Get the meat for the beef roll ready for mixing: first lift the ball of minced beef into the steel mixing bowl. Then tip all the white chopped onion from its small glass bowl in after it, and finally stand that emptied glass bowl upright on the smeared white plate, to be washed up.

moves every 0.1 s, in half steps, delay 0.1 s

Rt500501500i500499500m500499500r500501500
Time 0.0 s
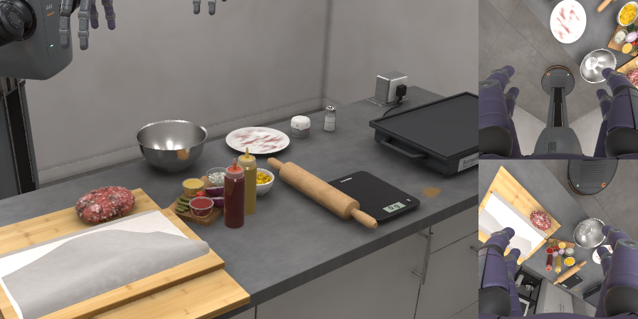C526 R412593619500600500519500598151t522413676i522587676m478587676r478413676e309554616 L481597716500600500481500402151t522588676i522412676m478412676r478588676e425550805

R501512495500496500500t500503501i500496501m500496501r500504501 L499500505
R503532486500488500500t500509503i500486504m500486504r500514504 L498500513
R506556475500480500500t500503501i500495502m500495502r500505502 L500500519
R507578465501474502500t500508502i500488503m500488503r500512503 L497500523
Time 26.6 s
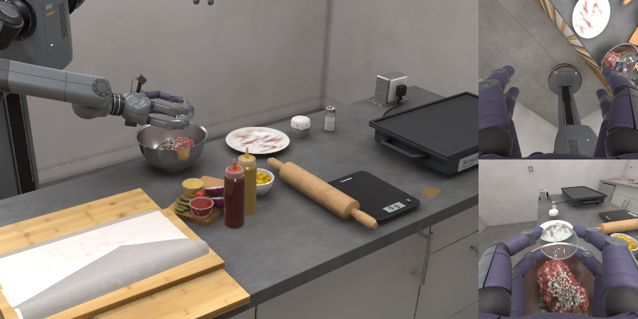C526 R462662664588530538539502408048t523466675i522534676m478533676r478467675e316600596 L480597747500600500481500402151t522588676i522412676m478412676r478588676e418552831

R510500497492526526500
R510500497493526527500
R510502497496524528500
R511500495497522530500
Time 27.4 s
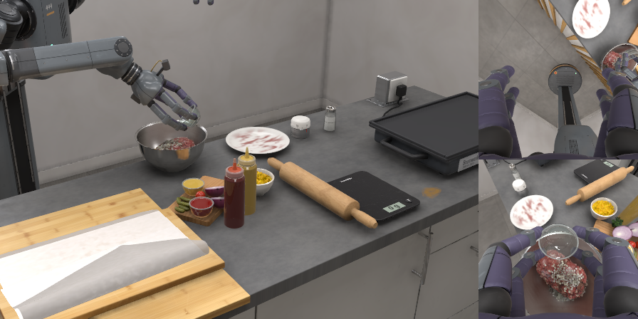C526 R466664662574567506503505400048t523466675i522534676m478533676r478467675e331609594 L480597747500600500481500402151t522588676i522412676m478412676r478588676e418552831

R558500535504512533500e634548520
R566500544504510533500e643524530
R571498548504508533500e642498540
R575498550505508532500e636480551
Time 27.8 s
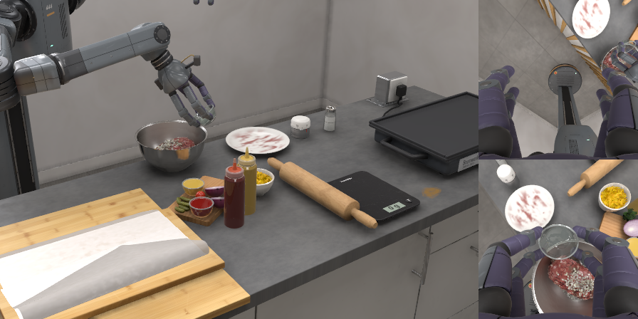C526 R478665670554584502493507401048t523466675i522534676m478533676r478467675e359618598 L480597747500600500481500402151t522588676i522412676m478412676r478588676e418552831

R578502551505508532500e628472560
R581506552504508533500e626476576
R581512552505508532500e616488587
R578520551505508527500
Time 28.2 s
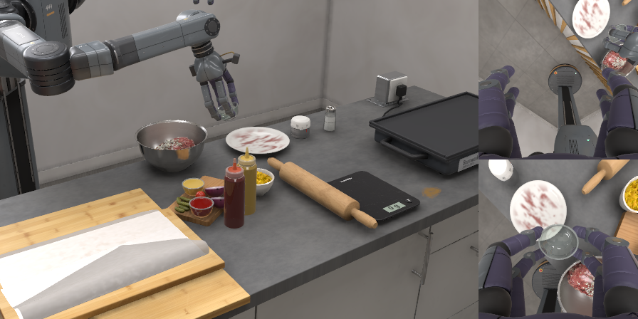C526 R495666681531595503485508402048t523466675i522534676m478533676r478467675e388613612 L480597747500600500481500402151t522588676i522412676m478412676r478588676e418552831

R573524547504508526500
R565526542504506521500
R558526537504506519500
R552534532503504517500
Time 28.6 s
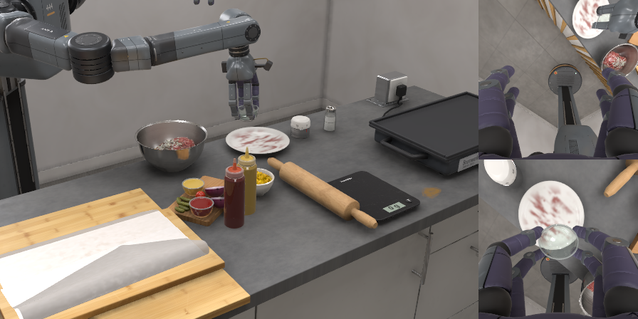C526 R510672692511599505478508403048t523466675i522534676m478533676r478467675e409613633 L480597747500600500481500402151t522588676i522412676m478412676r478588676e418552831

R541550524501504513500
R529560517500504507500
R516552507
R505536497
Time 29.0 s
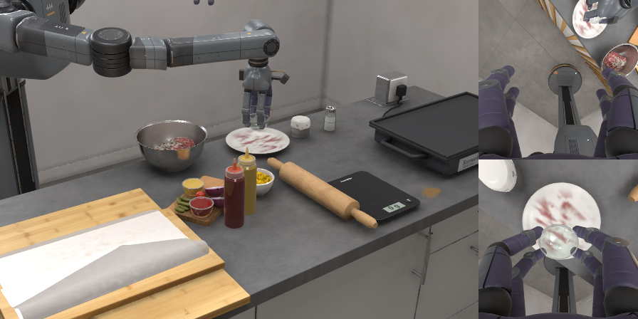C526 R517682697501600506475506403048t523466675i522534676m478533676r478467675e418616652 L480597748500600500481500402151t522588676i522412676m478412676r478588676e418552831

R500516496501500497500
hold
hold
hold
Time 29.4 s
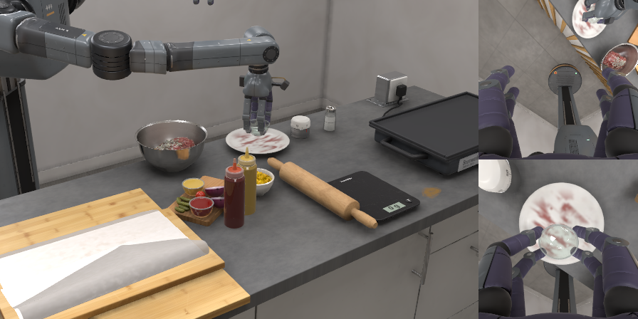C526 R517686697502600506475507403048t523466675i522534676m478533676r478467675e418618653 L480597747500600500481500402151t522588676i522412676m478412676r478588676e418552831

R502516499
R501532497
R498536497
R499528498
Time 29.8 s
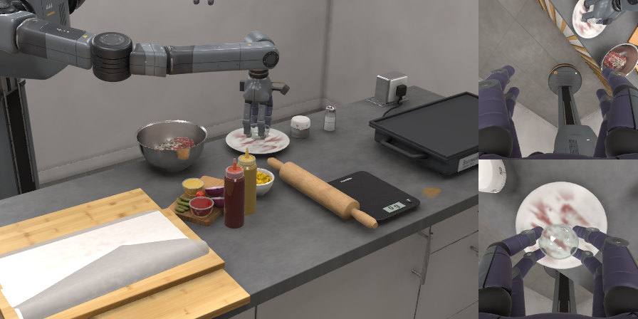C526 R518690697502600506475507403048t523466675i522534676m478533676r478467675e418619653 L480597747500600500481500402151t522588676i522412676m478412676r478588676e418552831

R500520500
R500514500
R500508500
hold
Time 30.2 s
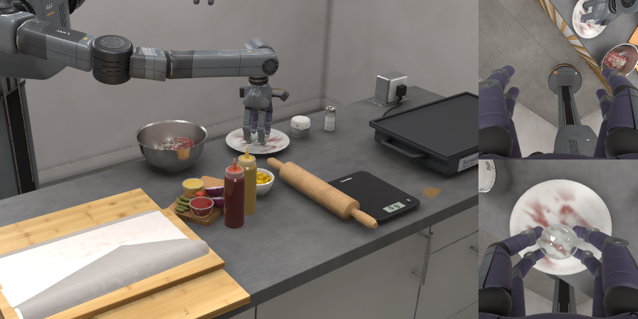C526 R518694696502600506475507403048t523466675i522534676m478532676r478467675e418621654 L480597747500600500481500402151t522588676i522412676m478412676r478588676e418552831

hold
hold
R499502498501500502500t500508498i500487497m500488497r500512497
Rt500503499i500496499m500496499r500504499
Rt500499500i500501500m500501500r500499500
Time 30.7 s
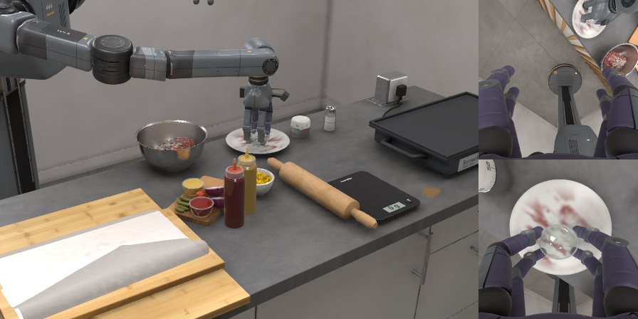C526 R518694696502600507475507403049t523466675i522534676m478533676r478467675e418621654 L480597747500600500481500402151t522588676i522412676m478412676r478588676e418552831

R498500501t500498500i500502500m500502500r500498500
R498498501t500497500i500503500m500503500r500497500
R500494500t500496500i500504500m500504500r500496500
R500482500t499488500i500512500m500513500r500488500
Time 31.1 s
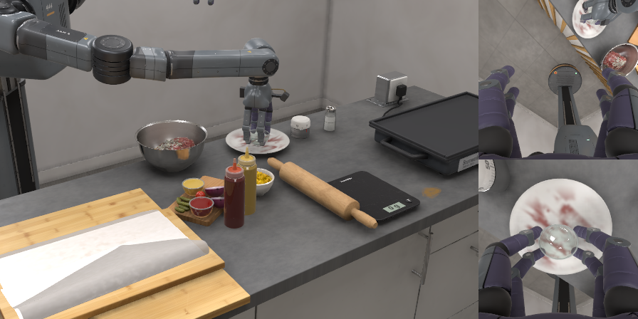C526 R518694697501600507475507403054t523463676i522536676m478535676r478464676e418621654 L480597747500600500481500402151t522588676i522412676m478412676r478588676e418552831

R500468500t499482500i500518500m500520500r500481500
R500450500
R500436500
R500424500m500503500
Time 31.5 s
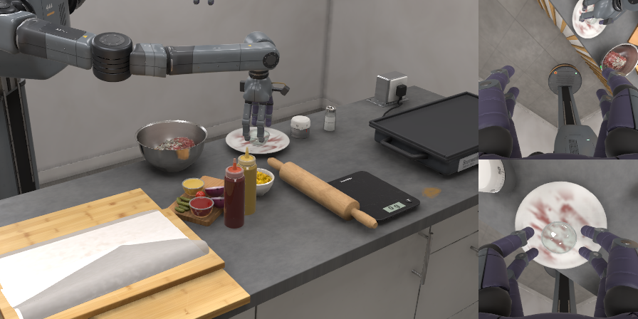C526 R518688697502600507475507403087t522446676i522552676m478552676r478448676e418618653 L480597747500600500481500402151t522588676i522412676m478412676r478588676e418552831

R499418498
R500424500
R498438501
R498456501
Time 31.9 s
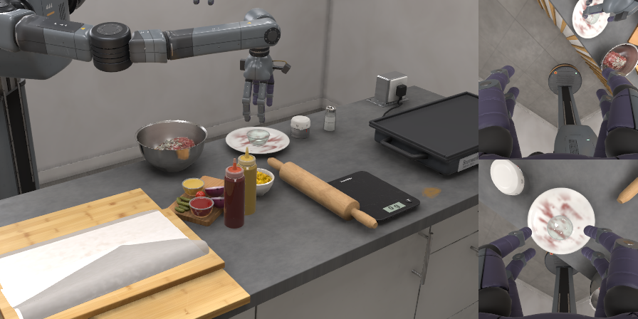C526 R518671696502600507475507403092t522444676i522555676m478556676r478445676e418611652 L480597747500600500481500402151t522588676i522412676m478412676r478588676e418552831

R500468500
R500484500
hold
hold
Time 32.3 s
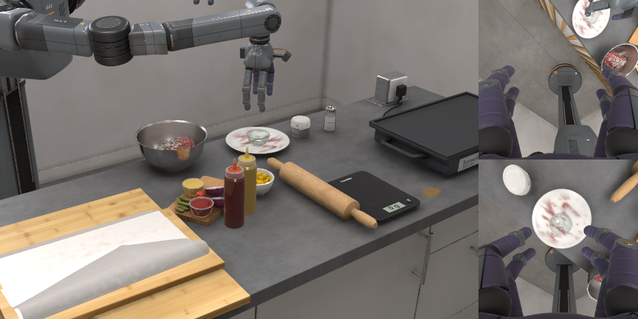C526 R518663696502600507475507403092t522444676i522555676m478556676r478445676e419608652 L480597747500600500481500402151t522588676i522412676m478412676r478588676e418552831

hold
R500500500
hold
hold
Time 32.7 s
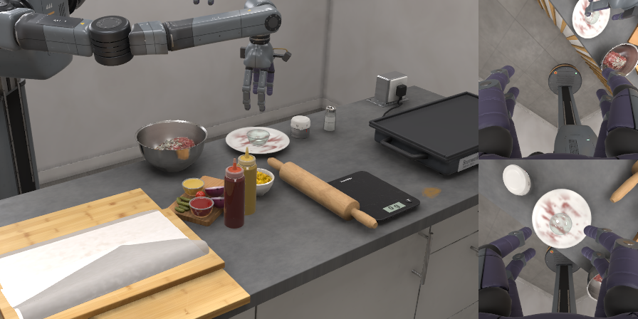C526 R518664696502600507475507403092t522444676i522555676m478556676r478445676e419608652 L480597747500600500481500402151t522588676i522412676m478412676r478588676e418552831

hold
hold
hold
hold
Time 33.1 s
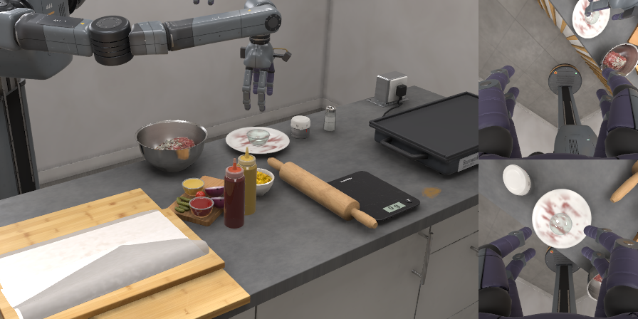C526 R518664697502600507475507403092t522444676i522555676m478556676r478445676e419608652 L480597747500600500481500402151t522588676i522412676m478412676r478588676e418552831

done
